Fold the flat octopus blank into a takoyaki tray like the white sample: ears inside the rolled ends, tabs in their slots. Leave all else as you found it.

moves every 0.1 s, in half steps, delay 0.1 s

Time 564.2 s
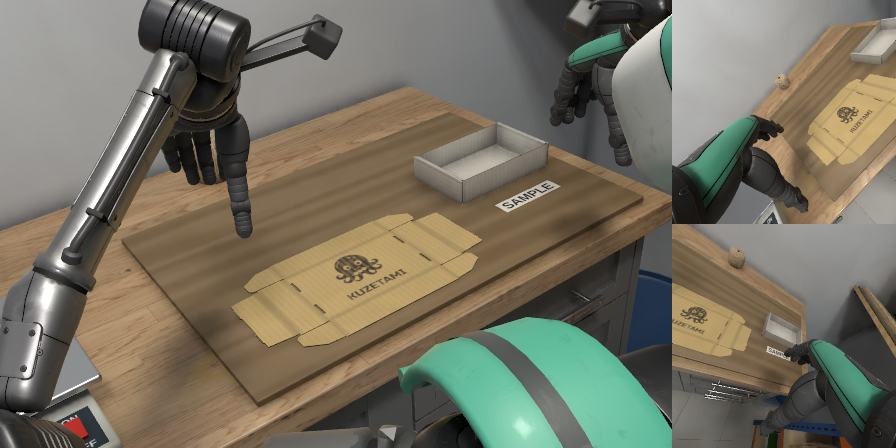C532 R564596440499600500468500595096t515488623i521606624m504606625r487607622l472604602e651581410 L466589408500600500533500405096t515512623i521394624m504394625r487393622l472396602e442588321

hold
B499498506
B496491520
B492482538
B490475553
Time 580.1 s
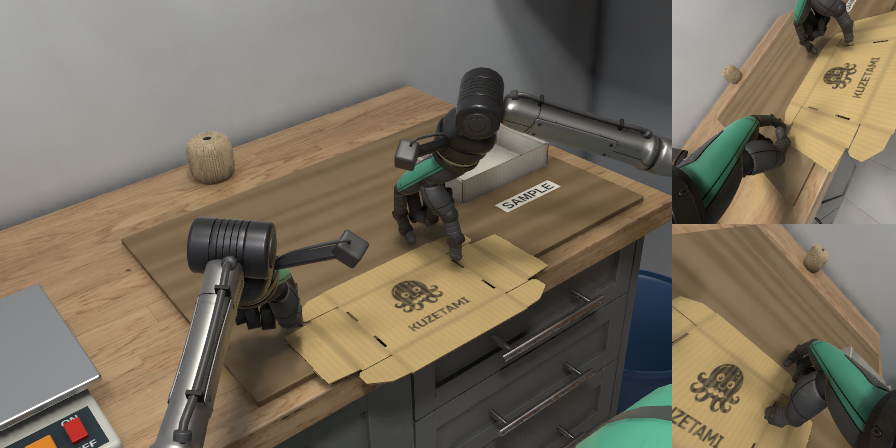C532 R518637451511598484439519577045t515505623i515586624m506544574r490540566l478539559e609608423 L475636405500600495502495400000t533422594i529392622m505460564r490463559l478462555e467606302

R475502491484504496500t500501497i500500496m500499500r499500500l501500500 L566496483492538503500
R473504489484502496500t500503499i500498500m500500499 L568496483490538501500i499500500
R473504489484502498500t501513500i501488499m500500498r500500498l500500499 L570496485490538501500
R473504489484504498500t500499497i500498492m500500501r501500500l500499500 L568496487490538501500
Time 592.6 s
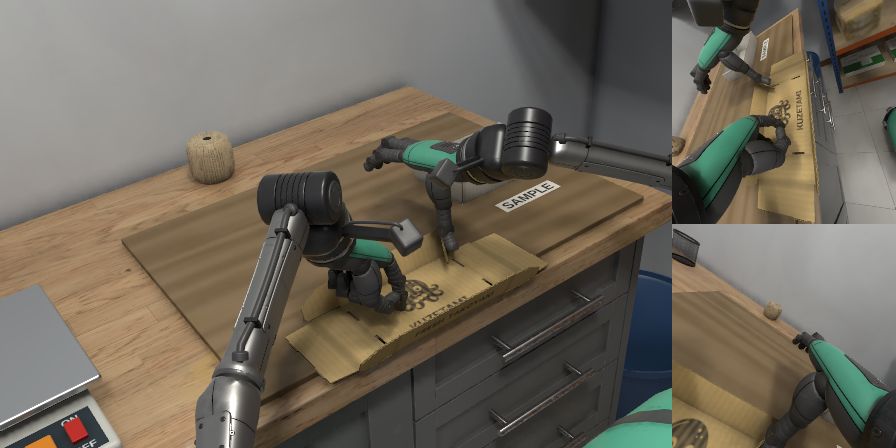C532 R510631463469593521445464576096t515463606i521630607m504630608r488630605l469625583e622616423 L497638414493599488452486413000t533422594i529391621m505460564r490463559l478462555e472607321

R469510507 Li499498499
R483506508 Li499499500
R502500504 Li499498500
R522490500t500501501 Li499499500
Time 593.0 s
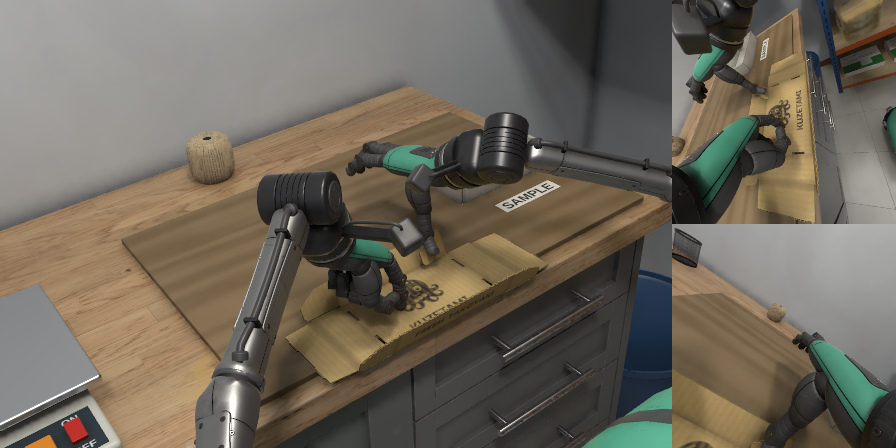C532 R507631463469593521445464576096t516463605i521630607m504630608r488630605l469625583e618616422 L497638414493599488452486413000t533422594i529391621m505460564r490463559l478462555e472607321

R541478490i500498501r500497502l501498503 Li499498500
R557464474496498498500t499506505i500495503m500498501e553484512
R571462459494496495500t500512508i500492505m500496502r500495504l502496505
R584472450494498495500t500501500i500500501m500499501r500500501l500499501
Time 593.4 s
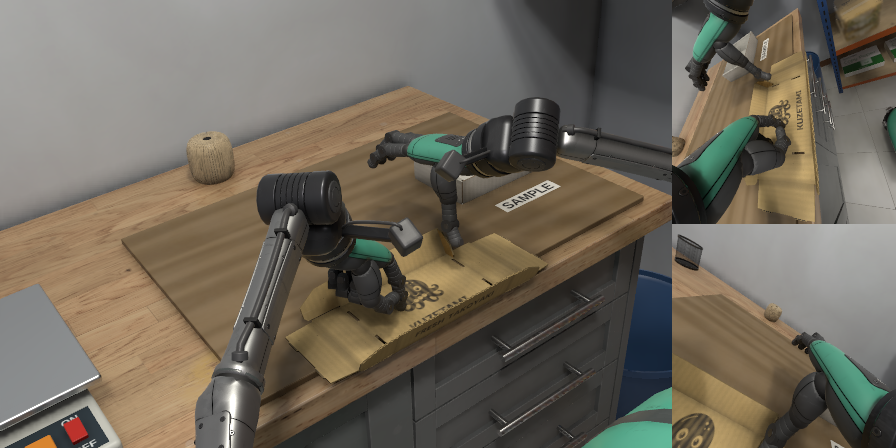C532 R519625458470593520444466575096t515469610i521625610m504628609r488627607l470623586e629614424 L497638414493599488452486413000t533422594i529391622m505460564r490463559l478462555e472607321

R592490445t500501502i500498503m500497504r500497503l501497503 Li500497499
R592506443m500497504
R580520448i500497502m500496503
R552534463t500503502i500496502 Li499498499
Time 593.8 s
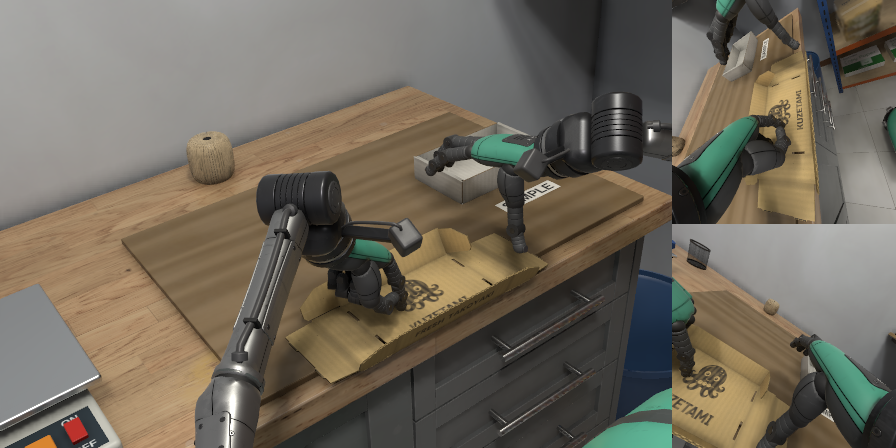C532 R537625446470594519444467576096t515470612i521623613m504625613r488624610l472617592e647614422 L497638414493599488452486413000t533422594i529389621m505460564r490463559l478462555e472607321

R524542480t500499499i500499500
R501544494t500501500i500499501
R485534508t500499499i500502499e494506499
R477516528 Li500501500
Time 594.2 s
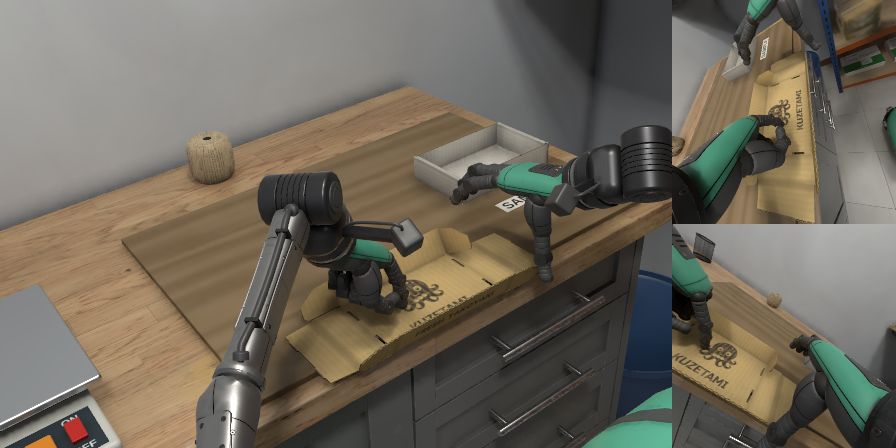C532 R539633444471594519443467576096t515471612i521622614m504624613r488624610l472617592e650616420 L497639414493599487452486413000t533422594i529387620m505460564r490463559l478462555e472607321

R470498541 Li500502500
R460488538 Li500503501
R451484525
R447488505t500501501 Li500502501
